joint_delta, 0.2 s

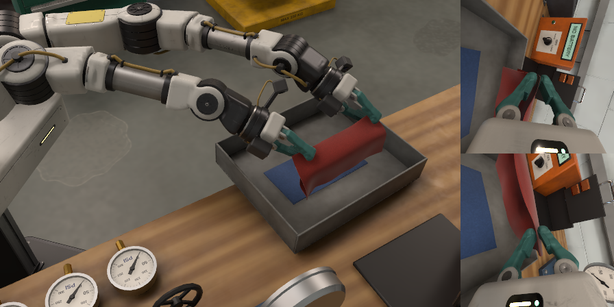R joints -65 77 -73 64 -138 -16 -43, 689 95 143, 92 -6 -39, 36 -31 88, 3. L joints 32 89 94 45 87 -28 78, 794 218 146, 89 -20 -42, 35 -31 88, 3. Torso joints 634. Camera 710 -485 757, -18 65 -73, 96 26 0

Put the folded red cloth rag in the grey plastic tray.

R498521498499506508513502 L503516494502495515498503
